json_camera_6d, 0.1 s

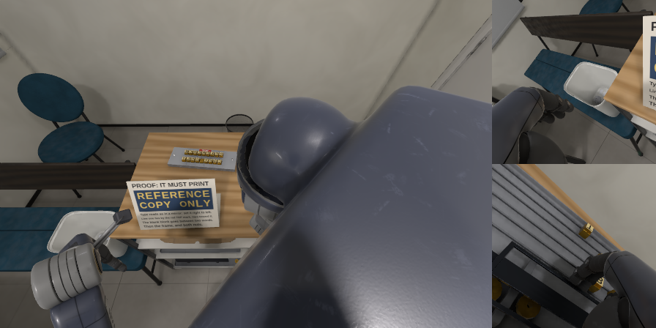R 254 13 893, 0 56 83, -13 -82 56, 66, tips 15 6 124, 24 88 126, 6 87 126, -10 41 59, -21 41 53. L -354 230 503, 0 59 81, 88 38 -28, 96, tips 15 12 123, 21 -106 124, 4 -106 125, -13 -107 122, -28 -104 102. Base. Head -62 54. Camera 772, 0 -59 -81
{"right": {"position": [0.254, 0.013, 0.893], "rotation": [-0.992, 0.102, -0.073, -0.125, -0.819, 0.560], "gripper": 0.066, "thumb": [0.015, 0.006, 0.124], "index": [0.024, 0.088, 0.126], "middle": [0.006, 0.087, 0.126], "ring": [-0.010, 0.041, 0.059], "little": [-0.021, 0.041, 0.053]}, "left": {"position": [-0.354, 0.230, 0.503], "rotation": [0.468, -0.715, 0.519, 0.884, 0.378, -0.276], "gripper": 0.096, "thumb": [0.015, 0.012, 0.123], "index": [0.021, -0.106, 0.124], "middle": [0.004, -0.106, 0.125], "ring": [-0.013, -0.107, 0.122], "little": [-0.028, -0.104, 0.102]}, "base": [0.000, 0.000, 0.000], "head": [-1.083, 0.943]}

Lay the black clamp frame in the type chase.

{"right": {"position": [0.254, 0.002, 0.876], "rotation": [-0.992, 0.102, -0.074, -0.126, -0.819, 0.560], "gripper": 0.051, "thumb": [0.015, 0.013, 0.124], "index": [0.024, 0.085, 0.126], "middle": [0.006, 0.083, 0.125], "ring": [-0.010, 0.042, 0.057], "little": [-0.021, 0.041, 0.053]}, "left": {"position": [-0.354, 0.230, 0.502], "rotation": [0.468, -0.715, 0.519, 0.884, 0.378, -0.277], "gripper": 0.096, "thumb": [0.015, 0.012, 0.123], "index": [0.021, -0.106, 0.124], "middle": [0.004, -0.106, 0.125], "ring": [-0.013, -0.107, 0.122], "little": [-0.028, -0.104, 0.102]}, "base": [0.000, 0.000, 0.000], "head": [-1.081, 0.942]}
